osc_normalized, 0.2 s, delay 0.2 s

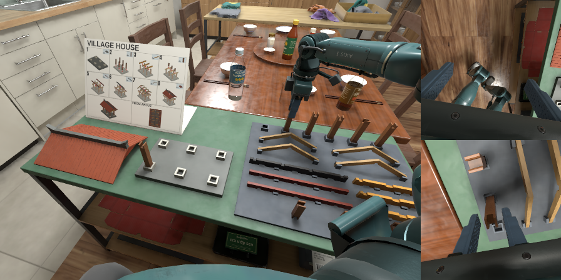R 491 -533 106, -1 0 -100, -74 67 1, 34. L 410 312 278, 1 1 -100, 58 -82 0, 110. Base. Head -26 43. Camera 104 -36 498, 66 -32 -68, -44 -90 0

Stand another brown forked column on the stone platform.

[0.000, 0.000, -0.006, 0.000, 0.000, 0.000, 0.37, 0.000, 0.000, 0.000, 0.000, 0.000, 0.000, -1.00, 0.000, 0.000, 0.000, 0.000, 0.000]
